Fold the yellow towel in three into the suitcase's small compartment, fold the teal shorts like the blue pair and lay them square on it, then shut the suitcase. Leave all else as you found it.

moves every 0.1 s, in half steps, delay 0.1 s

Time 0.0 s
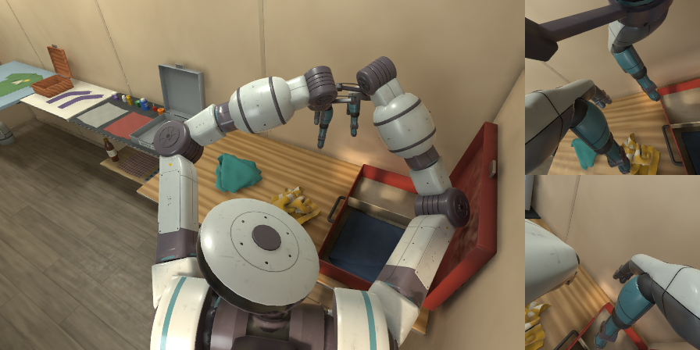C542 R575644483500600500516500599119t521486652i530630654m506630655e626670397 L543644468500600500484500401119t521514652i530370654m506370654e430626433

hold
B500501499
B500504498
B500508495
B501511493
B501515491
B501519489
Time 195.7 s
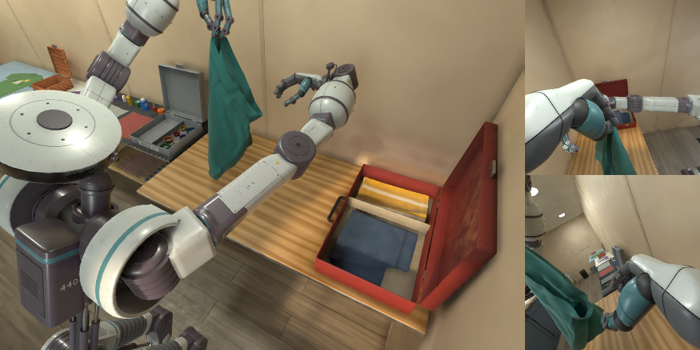C542 R514639525419550470460491591061t521517653i530599655m505599654e515635424 L457569505500589454408518535000t511441648i528438652m504427656e358599506

hold
hold
R497500500 L497498500
L497498500
hold
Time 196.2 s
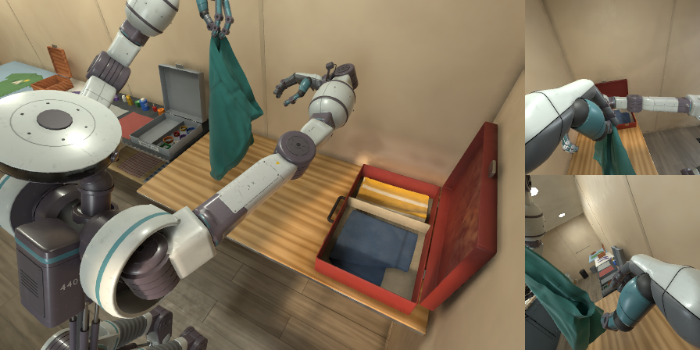C542 R513639526419550469460491591061t521517653i530599655m505599654e515635424 L457569505500589454408518535000t511441648i528438652m504427656e358599506

hold
hold
hold
hold
hold
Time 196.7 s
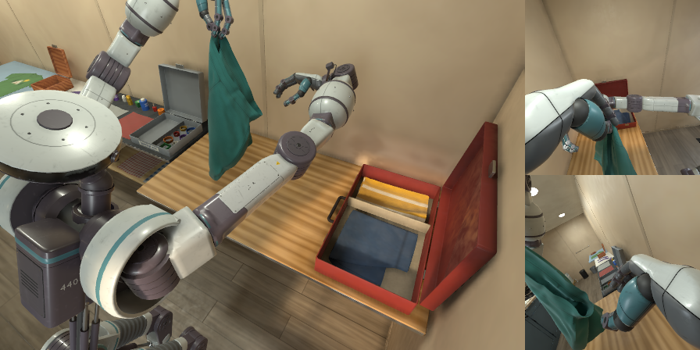C542 R513639526419550469460491591061t521517653i530599655m505599654e515635424 L457569505500589454408518535000t511441648i528438652m504427656e358599506

hold
hold
hold
hold
hold
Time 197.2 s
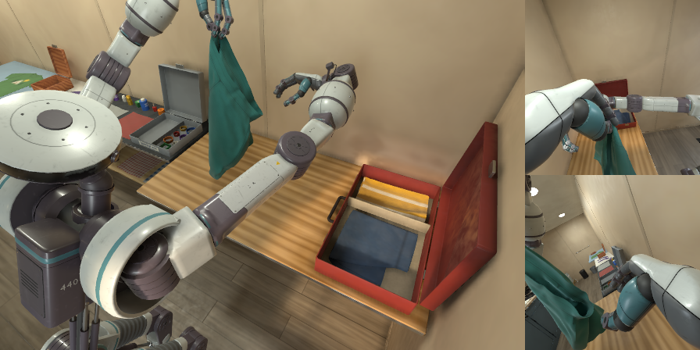C542 R513639526419550469460491591061t521517653i530599655m505599654e515635424 L457569505500589454408518535000t511441648i528438652m504427656e358599506

hold
hold
hold
hold
hold
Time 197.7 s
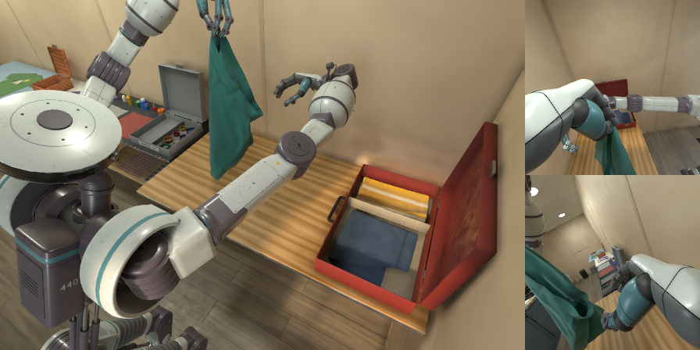C542 R513639526419550470460491591061t521517653i530599655m505599654e515635424 L457569505500589454408518535000t511441648i528438652m504427656e358599506

hold
hold
hold
hold
hold
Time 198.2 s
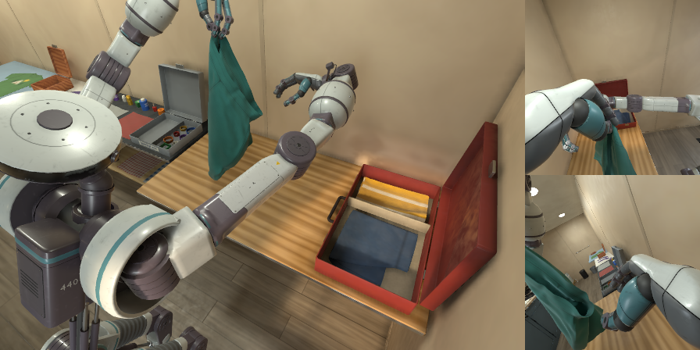C542 R513639526419550470460491591061t521517653i530599655m505599654e515635424 L457569505500589454408518535000t511441648i528438652m504427656e358599506

hold
hold
hold
hold
hold
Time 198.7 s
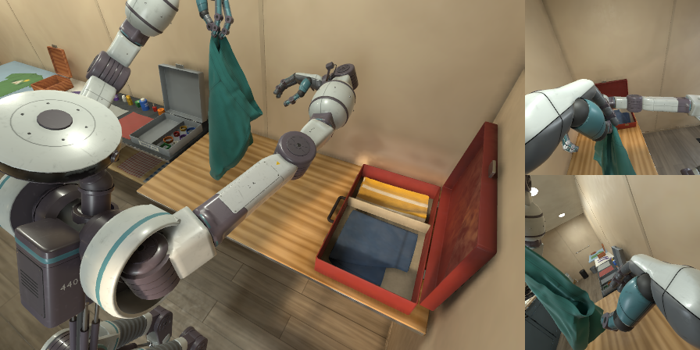C542 R513639526419550469460491591061t521517653i530599655m505599654e515635424 L457569505500589454408518535000t511441648i528438652m504427656e358599506

hold
hold
hold
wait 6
R492500494t500499500i500501500m500501500
R482500489t500498500
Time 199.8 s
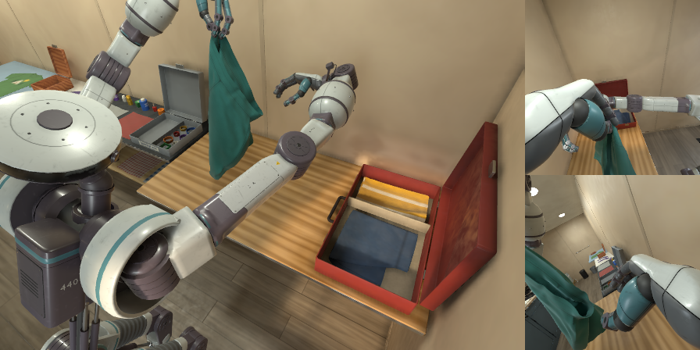C542 R513639525419550469460491591061t521517653i530599655m505599654e517636422 L457569506500589454408518535000t511441648i528438652m504427656e358599506

R481500485t500495500i500505500m500505500
R480498483t500499500i500501500m500501500
R480500483t500496500i500504500m500504500
R480500486t500499500i500501500m500501500
R480500486t500495500i500504500m500504500e523508472
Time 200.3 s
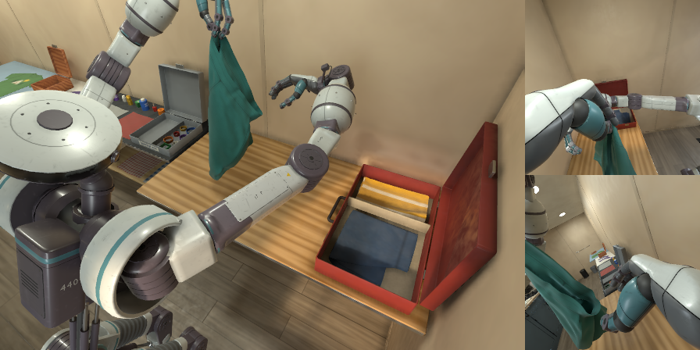C542 R507639521419550469460491591070t521513653i530603655m505603654e525641412 L457569505500589454408518535000t511441648i528438652m504427656e358599506

R480500486t501499500i500501500m500501500
R482504486t501496500i500504500m500504500
R484508488t500499500i500501500m500501500
R486508491t500496500i500504500m501504500
R485508492t500499500i500501500m501501500
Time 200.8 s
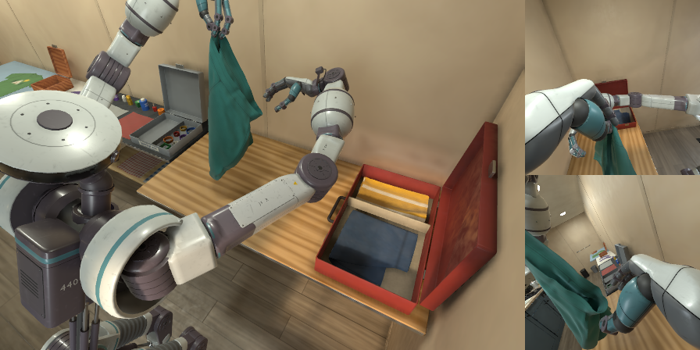C542 R503640518419550470460491591076t521510653i530606655m505606654e530644406 L457569505500589454408518535000t511441648i528438652m504427656e358599506

R485510492t500497500i500502500m500503500
R485510492t500499500m500501500
R484510491t500498500i500502500m500502500
R485510489
R492506494
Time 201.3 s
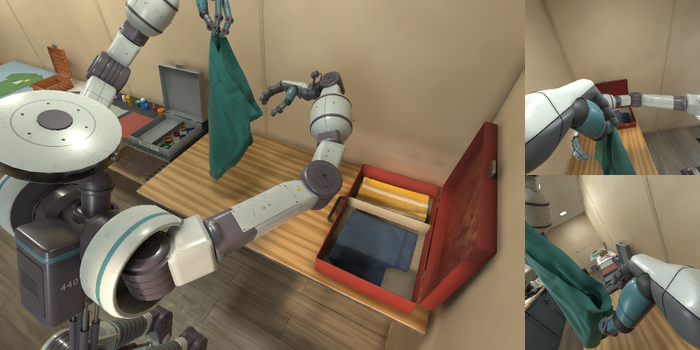C542 R498643516419550470460491591082t521507653i530609655m506609654e532648402 L457569505500589454408518535000t511441648i528438652m504427656e358599506

hold
hold
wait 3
R501500499
hold
R501500499
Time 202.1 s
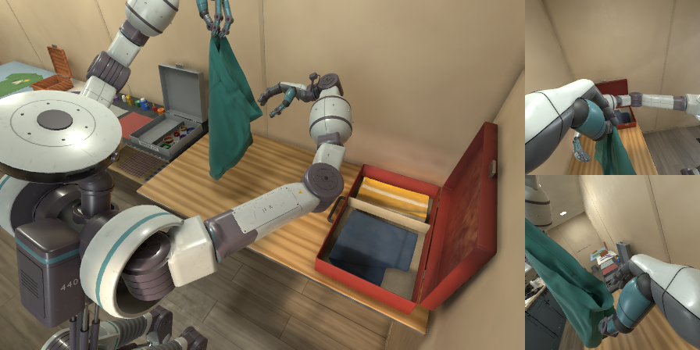C542 R498643515419550470460491591083t521507653i530610655m506610654e532648401 L457569505500589454408518535000t511441648i528438652m504427656e358599506

hold
hold
R492504497499498501500
R483508493498498504500t500501500i500499500m500499500
R479508495497500505500
R481508493497500505500
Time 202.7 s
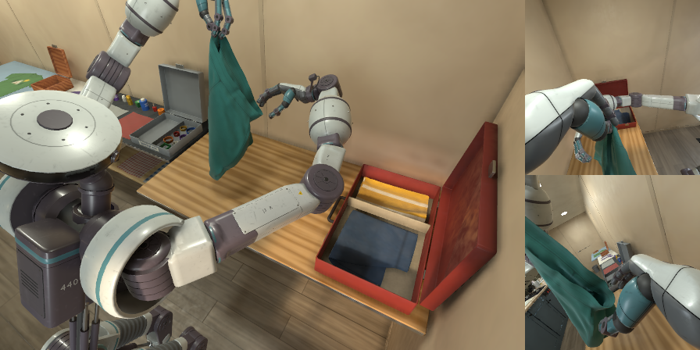C542 R496644514418548468460491591082t521507653i530609655m506609654e533650400 L457569505500589454408518535000t511441648i528438652m504427656e358599506

R481508493498500507500
R479510495m500499500
R479508495498500504500
R481508493497498505500t500501500e497526497
R481510493498498507500i500499500
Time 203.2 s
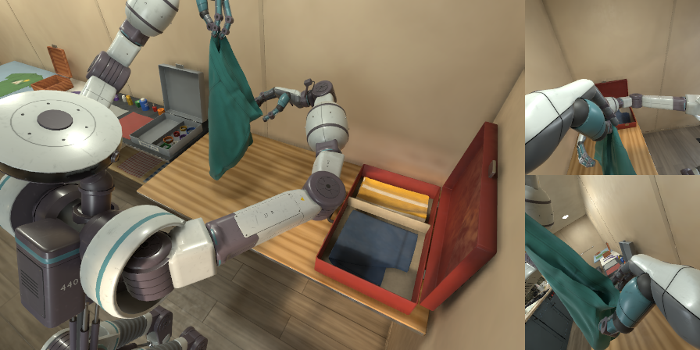C542 R490646512416543467460491591081t521507653i530609655m506608654e533655398 L457569505500589454408518535000t511441648i528438652m504427656e358599506

R482510495498500504500
R489504497
R496500498499500501500
hold
Rt500502500i500498500m500498500
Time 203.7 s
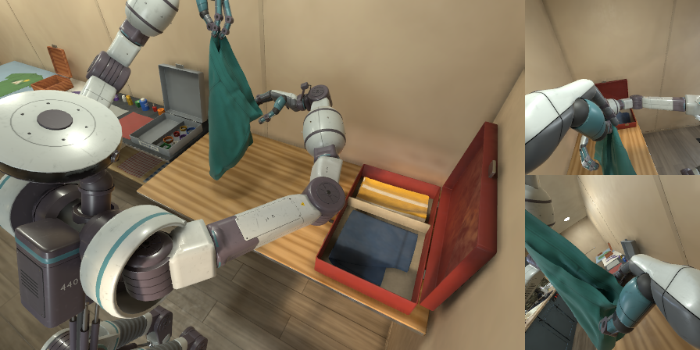C542 R487648511415540466460492591080t521508653i530608655m506608654e533658398 L457569505500589454408518535000t511441648i528438652m504427656e358599506

Ri500499500m500499500
Rt500509500i500495500m500497500
Rt500502500i500499500m500499500
Rt500503500i500498500m500498500
Rt500498500m500498500
Rt500501500i500498500
Rt500502500i500496500m500496500
Rt500507500i500496500m500498500
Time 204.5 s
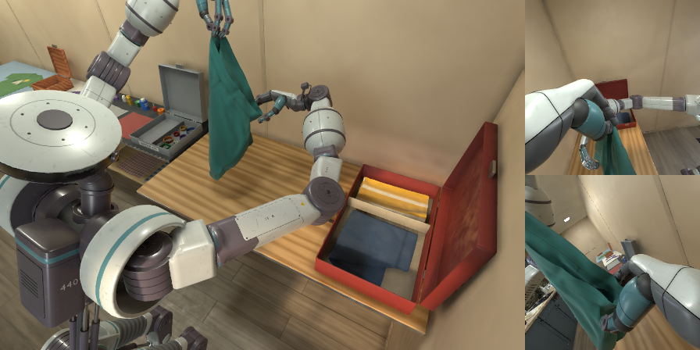C542 R487648511415540466460492591068t522514653i530602655m506603654e533658398 L457569505500589454408518535000t511441648i528438652m504427656e358599506

Rt500501500i500499500
Rt500501500i500498500m500497500
Rt500502500i500498500m500499500
Rt500512499i500492499m500496499
Rt500502500i500498500m500498500
Rt500505500i500496500m500497500
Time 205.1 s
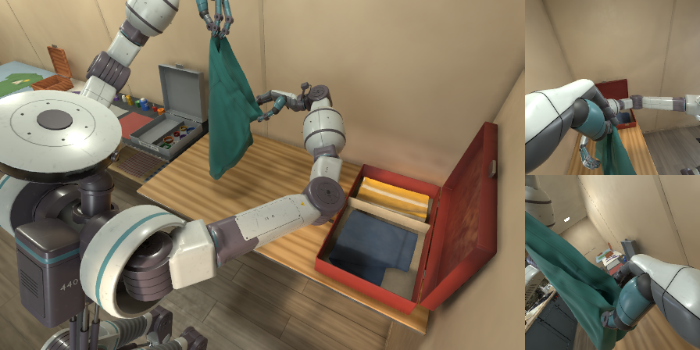C542 R487648511415540466460492591055t521522653i530596654m506599654e533658398 L457569505500589454408518535000t511441648i528438652m504427656e358599506

Rt501512498i500491499m500493499
Rt500499500i500498500m500498500
Rm500498501
Rt499496501i500501501
Rm500496500
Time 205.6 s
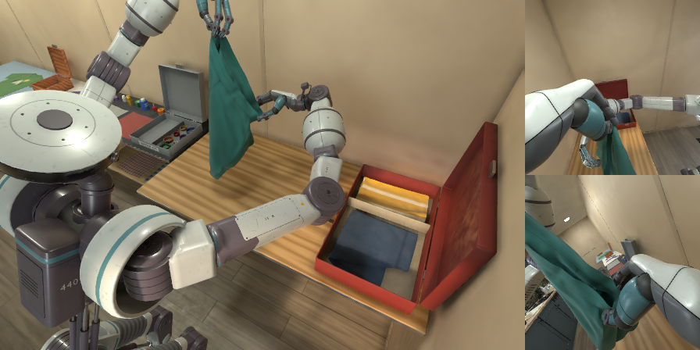C542 R487648511415540466460492591050t521523653i530593655m506595655e533658398 L457569505500589454408518535000t511441648i528438652m504427656e358599506

Rt500508499i500495499m500498499
Rt501517497i500489498m500494498
Rt502523495i500485497m500493498
Rt502525493i500484496m500491498
Rt502521493i500485496m500490498
